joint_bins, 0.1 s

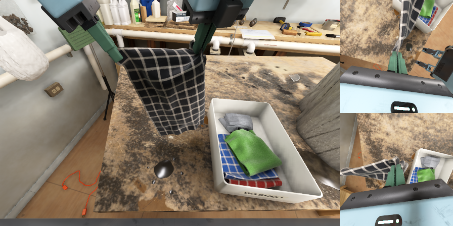R joints 143 26 -84 94 -80 92 -128, 512 -72 365, 36 13 -92, 33 -94 0, 2. L joints 133 38 -71 98 114 -94 -7, 472 119 364, 10 -38 -92, -97 -26 0, 2. Torso joints 424. Base. Head 0 47. Camera 184 0 482, 68 0 -73, 0 -100 0

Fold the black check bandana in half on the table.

126 132 128 134 130 127 127 2 130 130 124 137 129 133 138 0 129 128 128 128 128 128
